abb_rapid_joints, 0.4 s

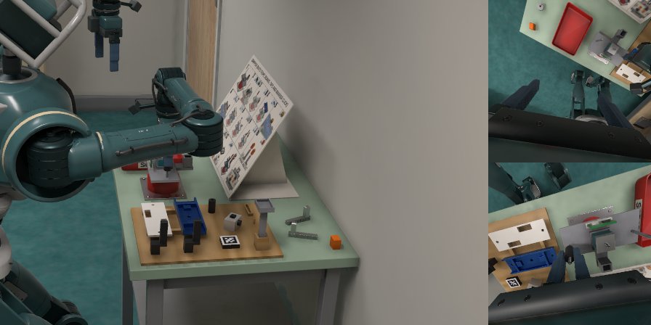R joints 93 4 -88 88 -87 92 -80, 411 63 109, 0 0 -100, 28 96 0, 16. L joints 153 61 -119 115 -52 105 -130, 325 280 311, -1 0 -100, -1 -100 0, 110. Torso joints 323. Base. Camera -293 -1592 930, 44 80 -41, 89 -46 7
T_ROB_R: MoveAbsJ [92.8,4.3,-88.2,88.4,-87.2,92.2,-79.8], vmax, fine, tool0;
T_ROB_R: g_MoveTo 16.4;
T_ROB_L: MoveAbsJ [153.3,61.4,-118.6,114.8,-52.4,104.8,-129.6], vmax, fine, tool0;
T_ROB_L: g_MoveTo 110.0;
Set_torso [322.6];
Set_base [0.0,0.0,0.0];

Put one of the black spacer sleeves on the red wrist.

T_ROB_R: MoveAbsJ [91.8,4.4,-89.1,88.5,-88.2,91.2,-79.8], vmax, fine, tool0;
T_ROB_R: g_MoveTo 0.0;
Set_base [0.1,-0.1,0.0];
